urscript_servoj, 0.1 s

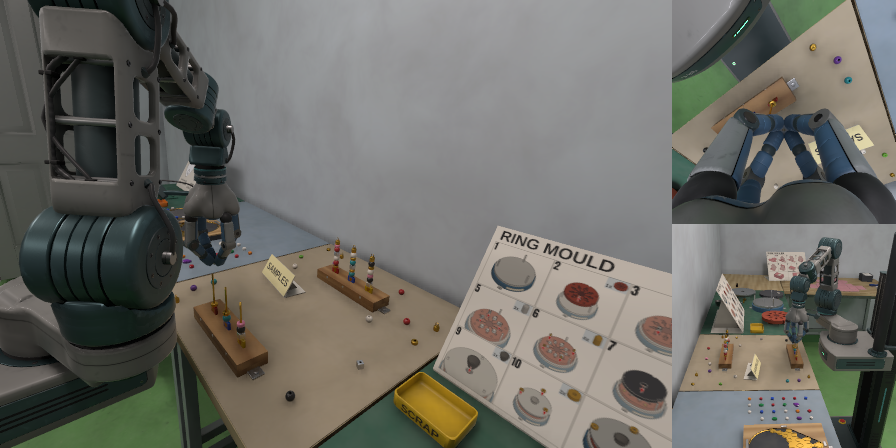R joints 70 -119 2 123 0 55 38, 313 72 148, 0 1 -100, 98 19 0, 8, tips 0 -13 157, 13 0 157, 0 14 157, -14 0 157. Torso joints 572. Base. Camera 80 -560 442, 64 71 -31, 76 -65 7
servoj([1.2204, -2.0799, 0.0314, 2.1503, -0.0024, 0.9531, 0.6688])
rq_move(242)
set_thumb([0.000, -0.013, 0.157])
set_index([0.013, 0.000, 0.157])
set_middle([0.000, 0.014, 0.157])
set_ring([-0.014, 0.000, 0.157])
set_torso([0.572])
set_base([0.000, 0.000, 0.0000])

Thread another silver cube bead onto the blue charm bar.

servoj([1.3070, -2.0485, -0.0726, 2.2456, -0.0004, 0.9703, 0.6029])
rq_move(255)
set_thumb([0.000, -0.010, 0.155])
set_index([0.007, 0.000, 0.154])
set_middle([0.000, 0.008, 0.154])
set_ring([-0.008, 0.000, 0.154])
set_base([0.000, 0.000, -0.0001])
